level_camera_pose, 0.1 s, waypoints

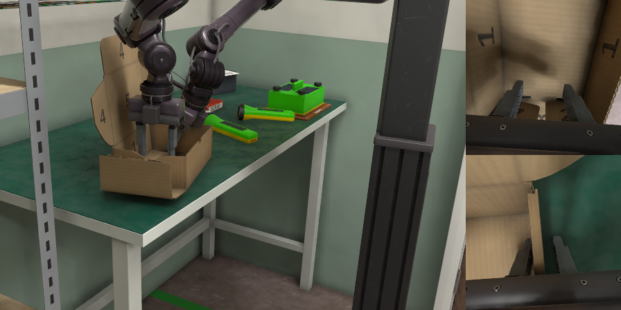R -131 435 1297, -40 90 18, 21 -10 97, 27. L -148 398 1116, 0 100 0, 98 0 -21, 55. Base. Camera 458, 1 33 94, 100 -4 0
R467609574460590518521490597027 L463600529500600500598500479055 B500500500

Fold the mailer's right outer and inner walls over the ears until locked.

R468613576458588521522488597026 L463604530499600500598501479055
